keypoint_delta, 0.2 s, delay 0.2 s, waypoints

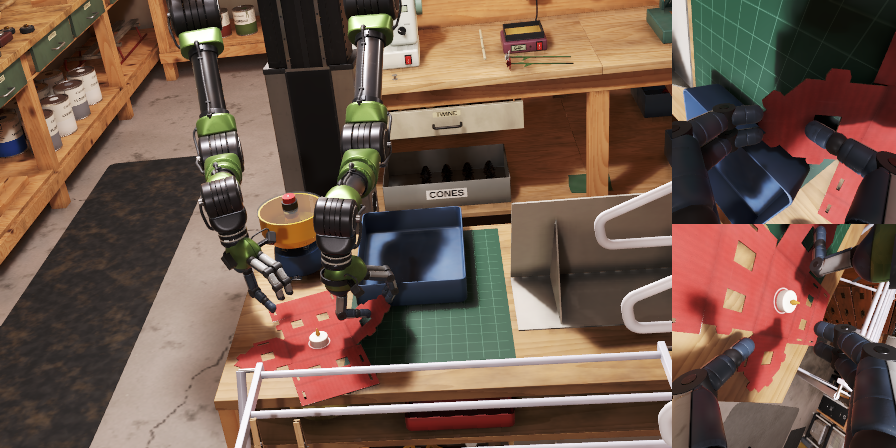R -255 991 1527, 52 68 -51, 48 -73 -49, 60, tips 0 -39 145, 12 38 147, -12 38 147. L -48 1028 1510, 53 84 13, -81 54 -21, 37, tips 0 28 129, 12 -27 131, -12 -26 131. Base. Camera 1078, -6 48 88, 99 13 0

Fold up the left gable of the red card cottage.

R507507501508500504513491506t500500501i500500500m500500500 L473502494551470512517474503t500490496i500507497m500507497 B500500500
